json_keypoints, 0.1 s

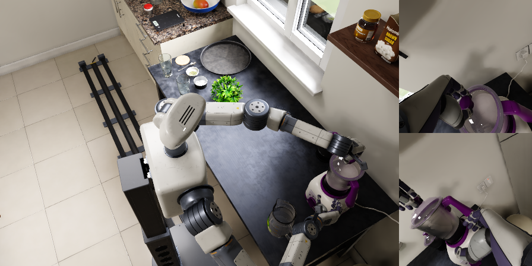R 613 -186 1036, 43 83 -36, 85 -51 -14, 52, tips 15 13 124, 21 80 125, 4 81 125, -12 81 122, -27 83 110. L 735 -99 1158, 9 2 -100, -96 -27 -9, 12, tips 13 -27 122, 23 -58 128, 3 -49 124, -12 -47 122, -28 -49 109. Base. Camera -18 -631 2359, 14 58 -80, 95 -30 -5
{"right": {"points": [561.3, -285.1, 1078.7, 582.7, -167.6, 1040.8, 643.9, -204.2, 1030.5], "thumb": [15.2, 13.4, 124.3], "index": [21.0, 80.3, 125.4], "middle": [3.8, 80.6, 125.0], "ring": [-12.4, 80.8, 121.8], "little": [-27.4, 82.6, 109.6]}, "left": {"points": [724.3, -101.5, 1277.2, 719.3, -103.3, 1156.2, 750.1, -94.6, 1159.1], "thumb": [13.5, -26.6, 122.4], "index": [23.5, -58.0, 127.5], "middle": [2.6, -49.4, 124.2], "ring": [-12.2, -46.7, 121.5], "little": [-27.8, -48.8, 109.4]}, "base": [0.0, 0.0, 0.000]}

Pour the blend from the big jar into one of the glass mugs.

{"right": {"points": [575.8, -325.4, 1073.7, 586.8, -202.3, 1052.8, 652.6, -231.1, 1043.3], "thumb": [15.4, 13.0, 124.2], "index": [20.9, 80.5, 125.3], "middle": [3.8, 80.7, 125.0], "ring": [-12.3, 81.0, 121.8], "little": [-27.4, 82.8, 109.5]}, "left": {"points": [727.6, -101.6, 1273.3, 727.0, -101.4, 1152.8, 746.5, -97.1, 1154.4], "thumb": [16.9, -63.7, 107.3], "index": [18.1, -27.8, 113.4], "middle": [4.3, -42.4, 120.2], "ring": [-12.2, -47.4, 121.6], "little": [-27.7, -48.7, 109.4]}, "base": [0.0, -0.1, 0.000]}
